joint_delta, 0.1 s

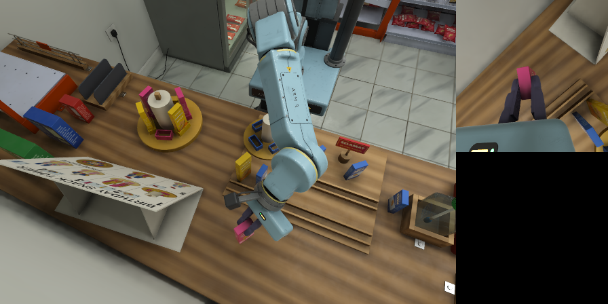R joints -1 46 30 69 132 -69 103, 759 108 1011, 55 -36 -75, -55 -84 1, 16. Torso joints 457. Base. Camera 888 171 1604, -42 -25 -87, -40 91 -7

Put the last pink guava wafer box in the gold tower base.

R532455493558521482529484 T501
